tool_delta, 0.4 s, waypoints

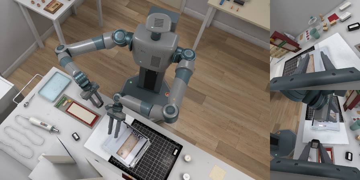R -180 1530 694, 41 86 -29, -59 0 -81, 35. L -80 1553 486, -15 65 -74, -72 44 53, 50. Base. Camera 1676, 4 88 47, 100 -4 0

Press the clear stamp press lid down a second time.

R500500500500500500491 L534413465503500502499 B500500500
